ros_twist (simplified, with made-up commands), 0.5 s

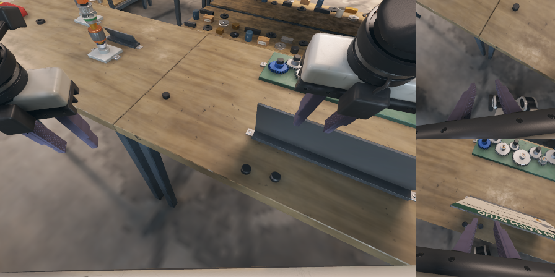R 372 -190 1035, 33 -12 -94, -32 -95 0, 40. L 369 250 983, 18 3 -98, 17 -98 0, 48. Base. Camera 143 -1 1302, 59 -1 -81, -1 -100 0

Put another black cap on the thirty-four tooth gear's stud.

right_twist: {linear: {x: -0.015, y: 0.022, z: -0.219}, angular: {x: 0.01, y: 0.00, z: -0.01}}
right_gripper: {position: 0.040}
left_twist: {linear: {x: 0.000, y: 0.000, z: 0.000}, angular: {x: 0.00, y: 0.00, z: 0.00}}
left_gripper: {position: 0.048}
cmd_vel: {linear: {x: 0.000, y: 0.000}, angular: {z: 0.000}}
